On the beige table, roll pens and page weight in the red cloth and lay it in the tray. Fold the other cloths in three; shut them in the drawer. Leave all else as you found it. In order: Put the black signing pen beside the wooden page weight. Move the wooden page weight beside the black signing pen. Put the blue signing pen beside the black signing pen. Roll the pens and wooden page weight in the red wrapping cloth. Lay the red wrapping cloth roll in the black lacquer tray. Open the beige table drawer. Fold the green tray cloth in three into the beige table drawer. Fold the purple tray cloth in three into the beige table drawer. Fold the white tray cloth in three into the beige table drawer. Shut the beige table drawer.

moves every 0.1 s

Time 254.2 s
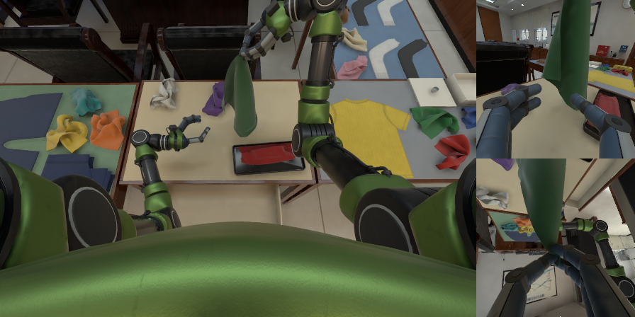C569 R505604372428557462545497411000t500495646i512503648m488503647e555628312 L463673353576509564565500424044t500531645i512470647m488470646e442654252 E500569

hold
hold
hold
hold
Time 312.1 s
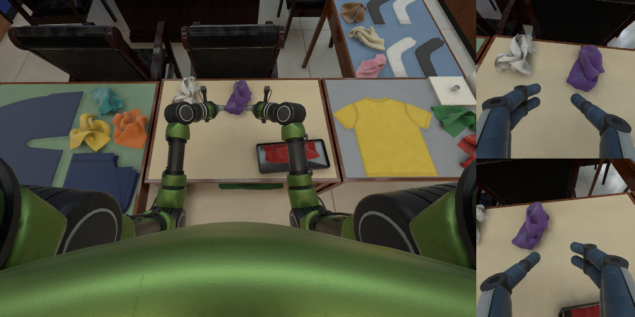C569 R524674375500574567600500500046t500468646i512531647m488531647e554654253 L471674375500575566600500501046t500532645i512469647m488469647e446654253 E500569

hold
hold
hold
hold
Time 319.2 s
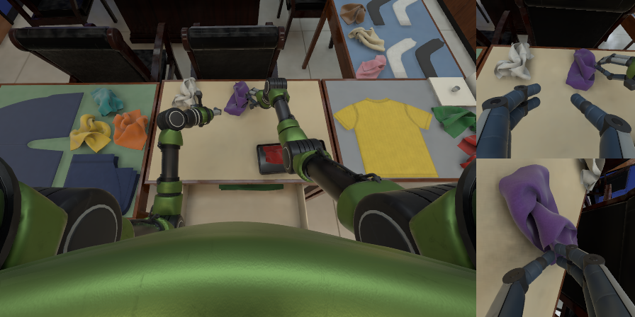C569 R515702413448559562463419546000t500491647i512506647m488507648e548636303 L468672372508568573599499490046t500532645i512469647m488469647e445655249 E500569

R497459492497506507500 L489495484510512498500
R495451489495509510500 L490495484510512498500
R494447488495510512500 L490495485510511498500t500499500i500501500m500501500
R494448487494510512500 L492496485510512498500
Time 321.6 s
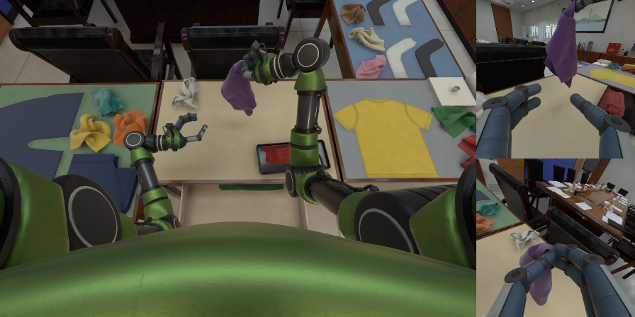C569 R507620381454547575568465564000t500495646i512506647m488501646e551646287 L461667352570514570571500429044t500531645i512470647m488470647e445655247 E500569

R497471477493510514500
R497471478494510515500
R497472479494509514500
R499480484496507510500
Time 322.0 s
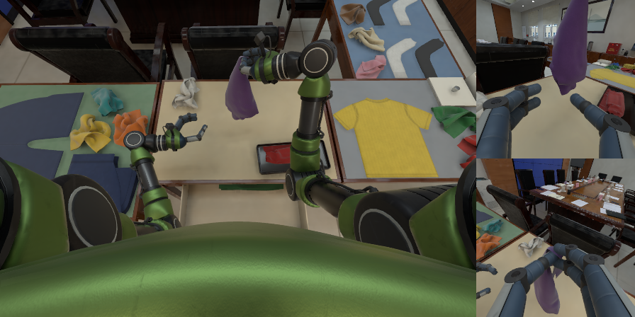C569 R506611374455546577579481558000t500495646i512506647m488501646e551647285 L461667352570514570571500429044t500531645i512470647m488470647e445655247 E500569

hold
hold
hold
R500499499
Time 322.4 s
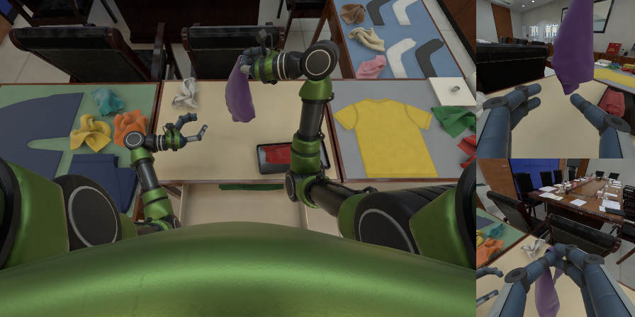C569 R506609372455545577581484556000t500495646i512506647m488501646e551647284 L461667352570514570571500429044t500531645i512470647m488470647e445655247 E500569

hold
hold
hold
hold
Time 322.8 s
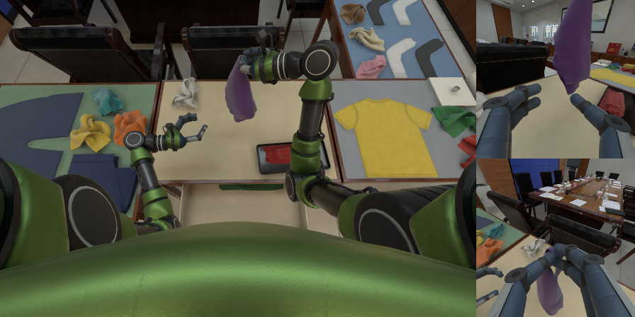C569 R506609372455545577581484556000t500495646i512506647m488501646e551647284 L461667352570514570571500429044t500531645i512470647m488470647e445655247 E500569

hold
hold
hold
hold
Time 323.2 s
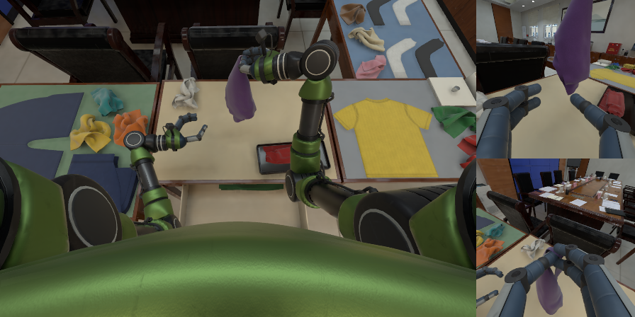C569 R506609373455545577581484556000t500495646i512506647m488501646e551647284 L461667352570514570571500429044t500531645i512470647m488470647e445655247 E500569

hold
hold
hold
hold
hold
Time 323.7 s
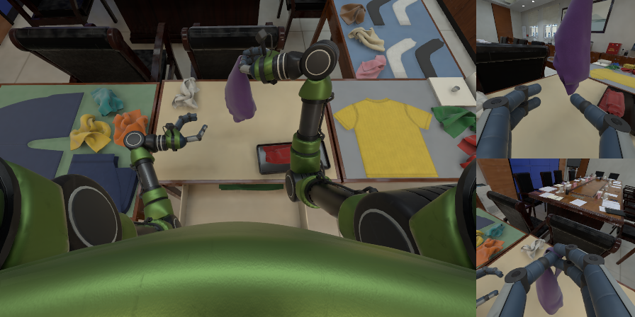C569 R506609373455545577581484556000t500496645i512506647m488501646e551647284 L461667352570514570571500429044t500531645i512470647m488470647e445655247 E500569

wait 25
R500497499500505501500 L508506499502496499500
R500496499500509502500 L515512499503492498500
R499494499501512502500 L521517499504488497500
R499494498501514502500 L522518498505487496500
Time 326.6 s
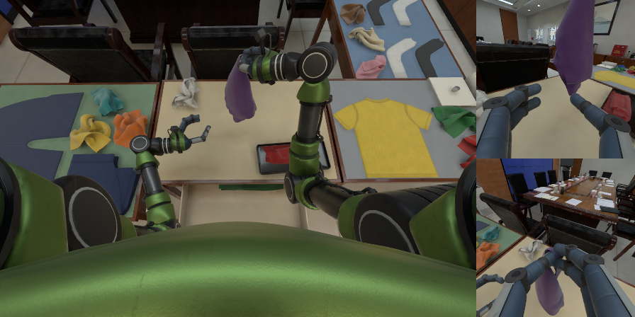C569 R506608373461545580585485550000t500496645i512506647m488501646e551648282 L464670352565511575575500434044t500531645i512470647m488470647e447655242 E500569

R499494499501514502500 L522519498505487496500
R499494499501514502500 L522520498505487497500
R498494500501514502500 L522519499505487497500
R498494499501514502500 L522517499505487497500
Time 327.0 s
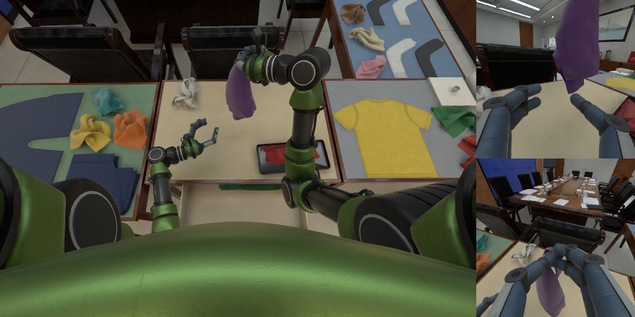C569 R506607373473543586593487536000t500496645i512505647m488501646e548648280 L471676353554504584584500446044t500531645i512470647m488470647e448654234 E500569

R498494499501515502500 L521513499505489497500
R499494499501515502500 L520511499504490498500
R498494499501514502500 L520508500504492498500
R498494499501514502500 L520506501504492498500
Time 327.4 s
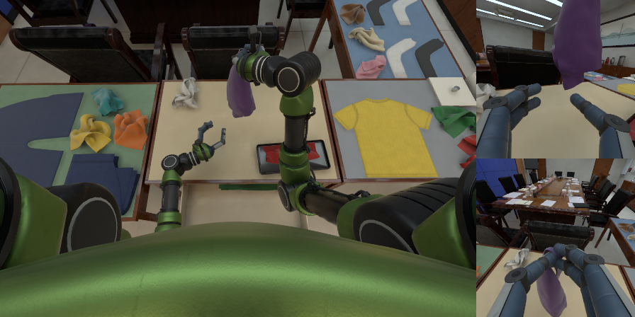C569 R506605374487542590597489520000t500496645i512505647m488501646e545649278 L478680353543498590590500457044t500531645i512470647m488470647e447653229 E500569

R498494499501514502500 L520504501505492498500
R499494499501514502500 L520504501504492498500
R499494500502514502500 L520504501504493498500
R499494499502513502500 L519503501504493499500
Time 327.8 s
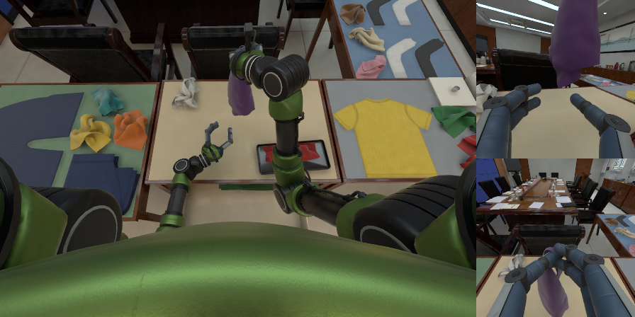C569 R506603374500541591600491504000t500495645i512505647m488501646e542649278 L484681354535492594594500465044t500531645i512470647m488470647e444653228 E500569

R499496499501510501500 L513503500
hold
L503500499
hold
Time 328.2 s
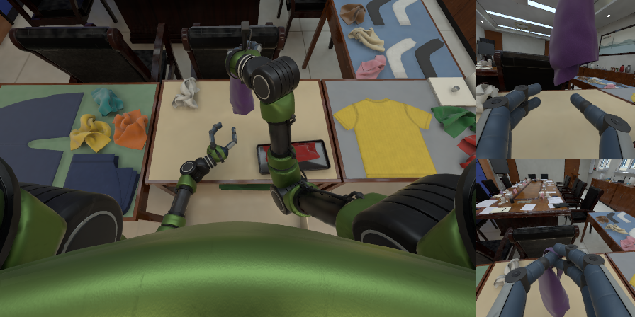C569 R505602374508541591600492495000t500495645i512505647m488501646e541648277 L487682354531490595595500469044t500531645i512470647m488470647e442653229 E500569

hold
hold
R500499499
hold
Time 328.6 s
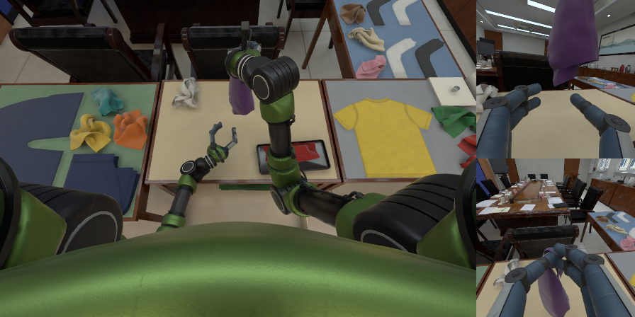C569 R505602374508541591600492495000t500495645i512505647m488501646e540648277 L487682354531490595595500469044t500531645i512470647m488470647e442653229 E500569

hold
hold
hold
hold
hold
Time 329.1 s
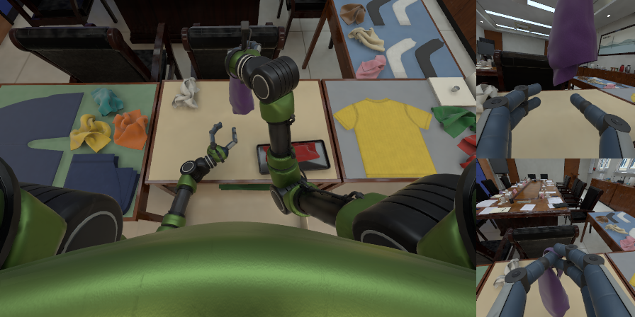C569 R505602374508541591600492495000t500495645i512505647m488501646e540648277 L488682354531490595595500469044t500531645i512470647m488470647e442653229 E500569

hold
hold
hold
R500499498500506500500 L501499500500499500500
R498499497500511500500 L502499501500498500500
